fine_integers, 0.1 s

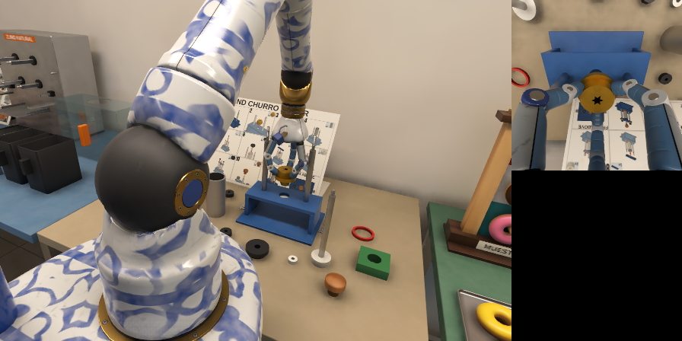R 556 0 159, -1 0 -100, 51 86 -1, 39, tips 0 -27 146, 24 15 146, -23 15 146. Base. Camera -162 -204 511, 83 34 -44, 40 -91 5
55572,-38,15850,-8281,-30216,53,3920,0,-2688,14576,2405,1474,14615,-2337,1490,14568,0,0,0

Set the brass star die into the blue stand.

55568,-172,13522,-8288,-30271,30,2451,0,1402,11890,-2224,-1577,10213,2200,-1251,10337,9,-3,0
